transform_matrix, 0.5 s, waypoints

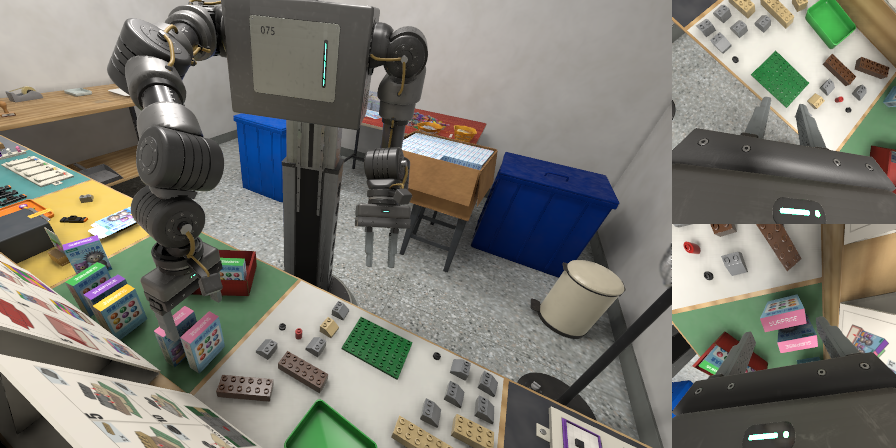R 625 -22 132, 0 0 -100, 96 -27 0, 86. L 423 287 158, 57 13 -81, 23 -97 1, 36. Base. Camera 935 256 592, -81 -11 -57, -20 98 8
right matrix: 0.273 0.962 -0.001 0.625 0.962 -0.273 -0.002 -0.022 -0.002 0.000 -1.000 0.132; gripper: 0.086
left matrix: 0.787 0.234 0.571 0.423 0.193 -0.972 0.133 0.287 0.587 0.005 -0.810 0.158; gripper: 0.036
base: 0.000 0.000 0.000

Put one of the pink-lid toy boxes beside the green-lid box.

right matrix: 0.265 0.964 0.000 0.626 0.964 -0.265 -0.002 -0.022 -0.002 0.000 -1.000 0.088
